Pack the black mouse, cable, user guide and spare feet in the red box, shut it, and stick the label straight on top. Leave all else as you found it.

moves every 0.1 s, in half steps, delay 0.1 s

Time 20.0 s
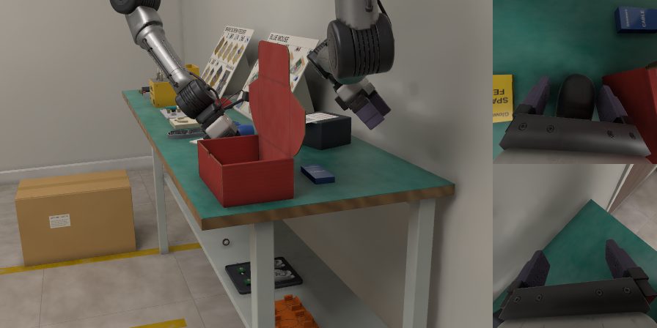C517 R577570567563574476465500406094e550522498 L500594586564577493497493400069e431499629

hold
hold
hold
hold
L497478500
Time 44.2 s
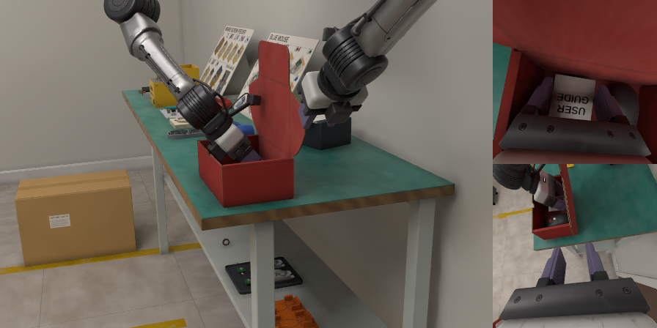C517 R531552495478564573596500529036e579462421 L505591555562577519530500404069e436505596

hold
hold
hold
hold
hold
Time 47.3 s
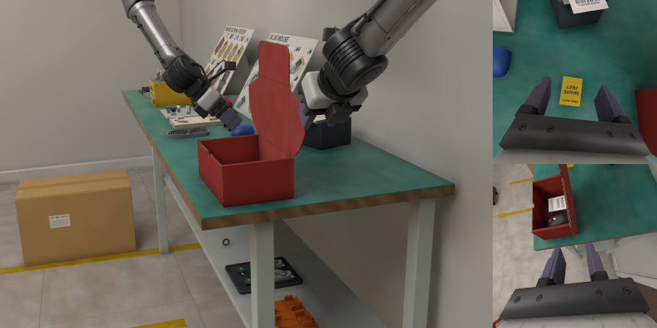C517 R531552495478564573596500529036e579462421 L493579615570571512516500401074e425483647

L506518501
L511536501
L517544502
L517546502
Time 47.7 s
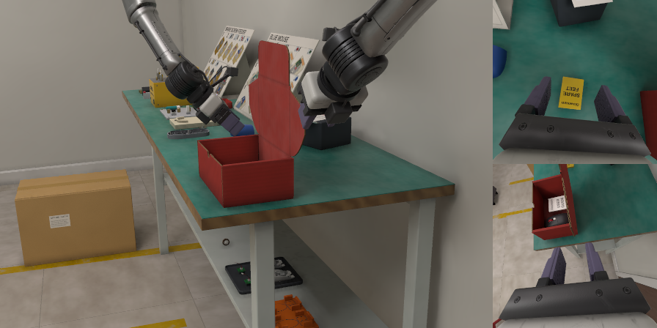C517 R532552495478564573596500529036e579462421 L495585616570570512516500401074e427488645

L514544502
L511538501
L508528501
L507520502
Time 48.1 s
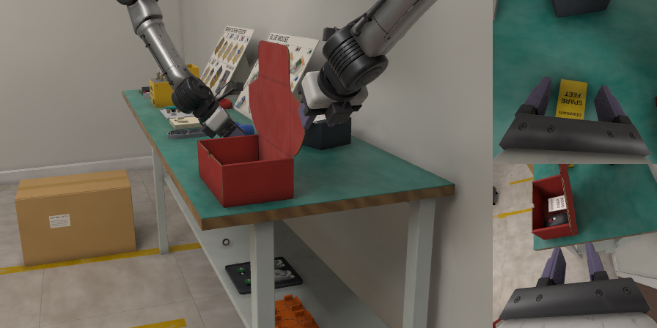C517 R532552495478564573596500529036e579462421 L498594616570570512516500401074e431493641

hold
hold
L500500500500500500466
hold
L500502500
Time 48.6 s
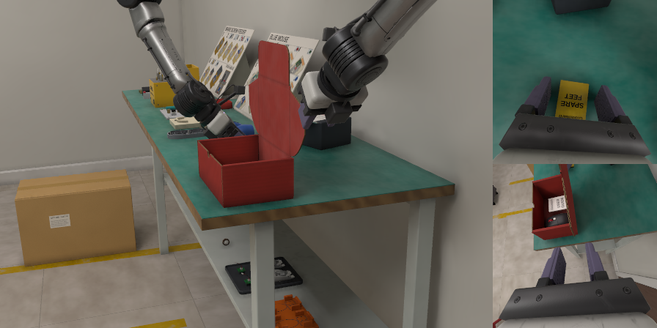C517 R531552495478564573596500529036e579462421 L498595616570570512516500401074e432494641

hold
hold
hold
hold
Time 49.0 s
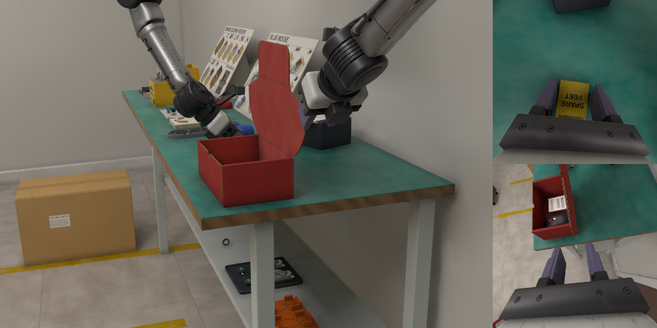C517 R531552495478564573596500529036e579462421 L498595616570570512516500401050e432494641

hold
hold
L500500500500500500491
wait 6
L492476499
L484452492
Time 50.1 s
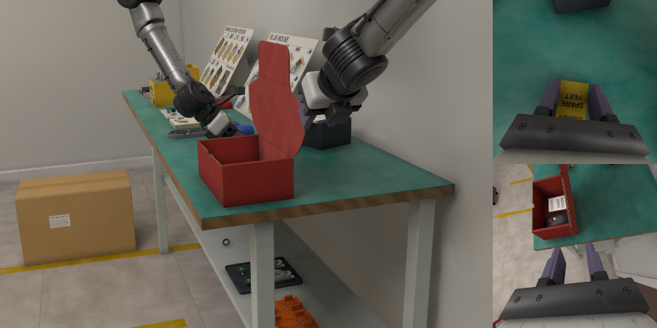C517 R532552495478564573596500529036e579462421 L498593616570570512516500401048e431493642

L479436470500498500500
L486430443500496500500e468470492
L493438419500494500500
L497448408499492498500
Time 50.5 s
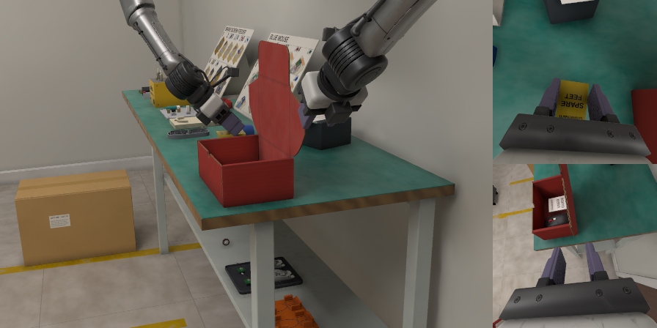C517 R531552496478564573596500529036e579462421 L494579605569571513519500402048e424487640

L501456400499492498500
L504460398499494498500
L509466399499494498500
L515474399500494500500
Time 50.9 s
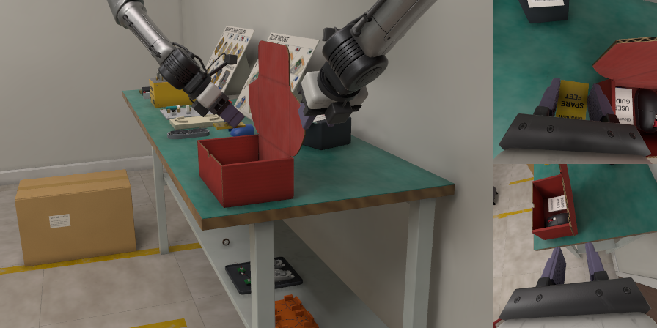C517 R531552495478564573596500529036e579462421 L495570583569570517524499403048e420488624

L524486397500494500500
L531496400500496500500
L530500412500496500500
L527504431500496500500
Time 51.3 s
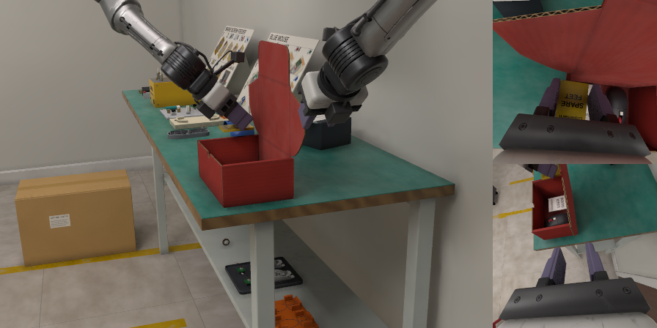C517 R532552495478564573596500529036e579462421 L500569564568570519528500404048e421492609

L520504451
L514502469
L504502486
hold
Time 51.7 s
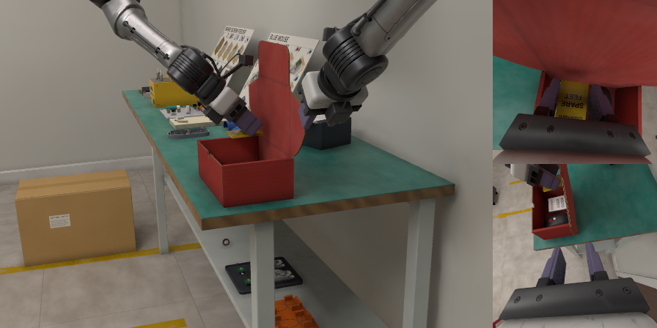C517 R531552495478564573596500529036e579462421 L504569554568570520529500404048e425496597

L500500500500498500500
hold
hold
hold
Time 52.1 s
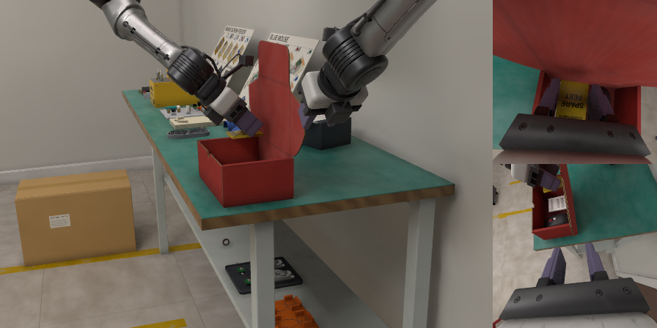C517 R531552495478564573596500529036e579462421 L504569554568570521530500405048e425496597

L504520502
L508542504
L508558504
L503564500
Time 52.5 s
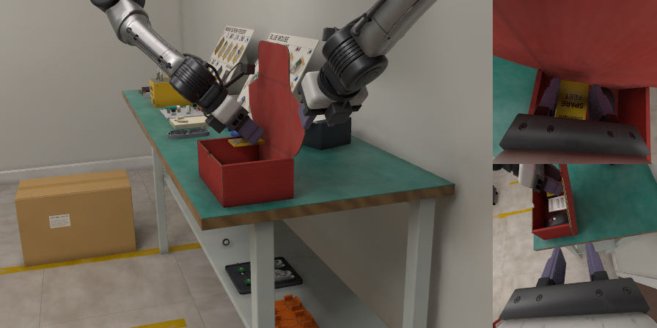C517 R532552495478564573596500529036e579462421 L505575555568570521530500405048e427498597

L499558498
L500546500
L500532500
L500522500
